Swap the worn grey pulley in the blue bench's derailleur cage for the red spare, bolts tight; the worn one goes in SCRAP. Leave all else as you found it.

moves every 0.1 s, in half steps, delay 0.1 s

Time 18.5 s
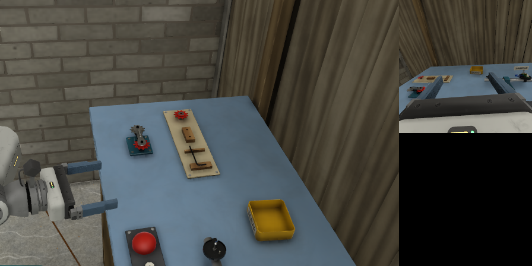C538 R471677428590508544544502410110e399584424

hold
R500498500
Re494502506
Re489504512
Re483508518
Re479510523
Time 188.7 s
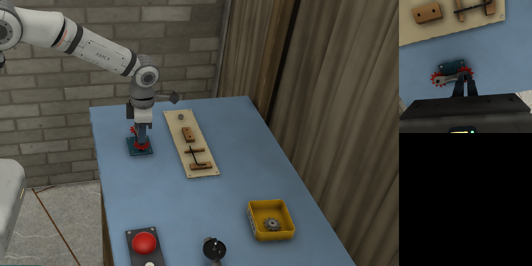C538 R481714510500600500516500401007e405613475

R501504504
R502504506
hold
R502504503
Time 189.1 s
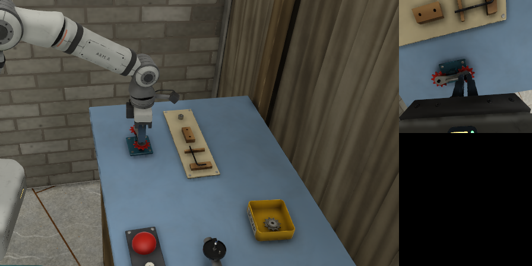C538 R481714511500600500516500401007e406613476

R502504503
R505504504
R504504502
R504504499
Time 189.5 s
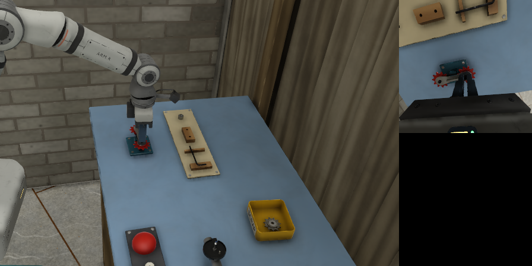C538 R481714512500600500516500401007e406614476

hold
R503504498
R504504495
hold
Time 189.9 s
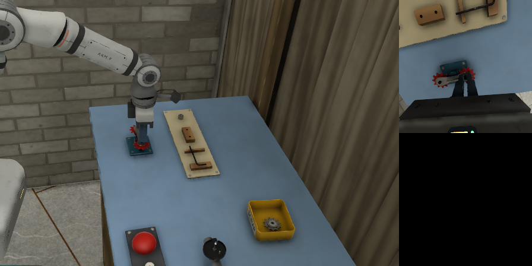C538 R482714511500600500516500401007e406614476

R502502496
R502504496
R501504494
R499504496
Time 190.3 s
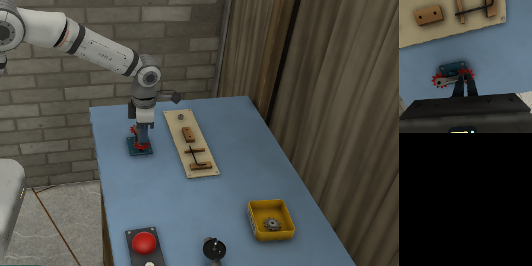C538 R482714511500600500516500401007e406614476

R497504495
hold
R496504498
R496504498
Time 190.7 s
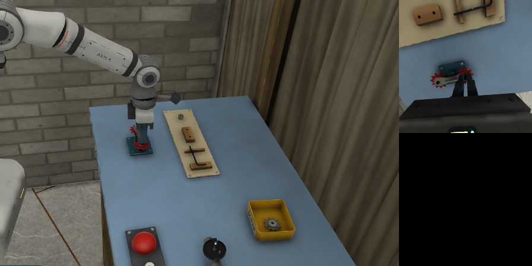C538 R482714510500600500516500401007e406613475

R494504499
R494504499
R496504501
R497504502
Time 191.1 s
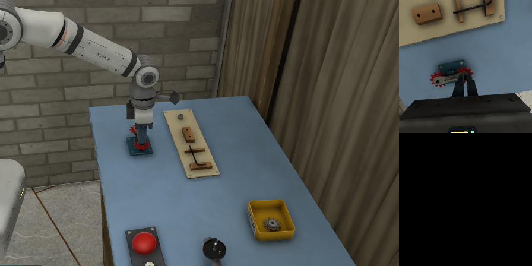C538 R481714510501600500516500401007e406613475

R498504504
R498504504
R498504504
R499504506
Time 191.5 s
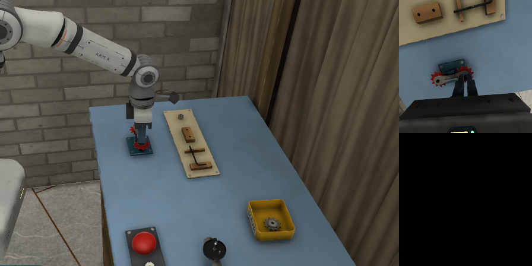C538 R481714510500600500516500401007e405613475

hold
R502504506
hold
R502504503
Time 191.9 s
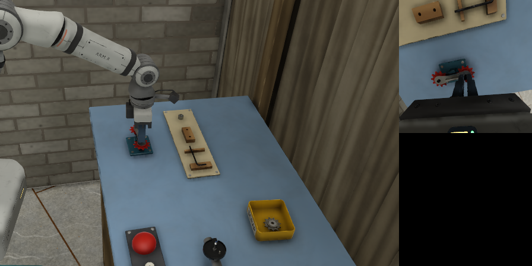C538 R481714511500600500516500401007e406613476

R502504503
R504504502
R504504502
R504504502
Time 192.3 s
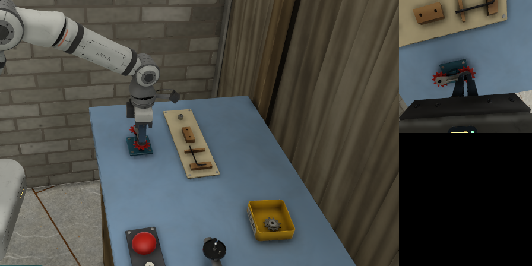C538 R481714511500600500516500401007e406613476

R504504499
hold
R505504497
R502504496
